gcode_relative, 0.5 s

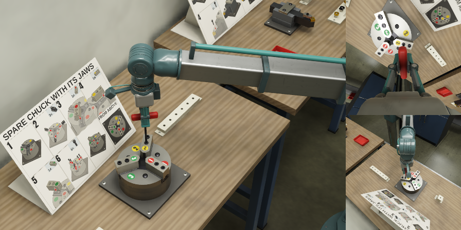R 557 -689 232, 0 0 -100, -69 -73 0, 14. Base. Camera 1376 56 1390, -55 -43 -72, -61 79 -1

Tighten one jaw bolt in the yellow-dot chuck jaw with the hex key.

G91 G1 X0.1 Y0.0 Z7.3 A0.1 B0.0 C31.4 S0.0
